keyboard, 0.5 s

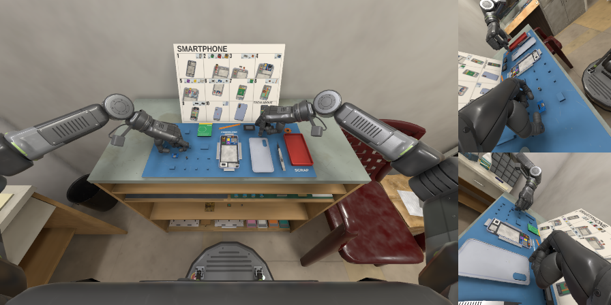R 119 429 417, -33 94 9, -91 -34 24, 0, tips 21 45 80, 17 48 124, 6 44 75, -10 40 66, -23 39 60. L -199 470 362, 2 100 1, -100 2 -8, 18, tips 17 -24 106, 18 -70 108, 7 -43 74, -10 -40 66, -21 -39 59. Base. Head 0 50. Camera 494, 0 79 61, 100 0 0

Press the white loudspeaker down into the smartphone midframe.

R> a33 s24 L> d1 x1
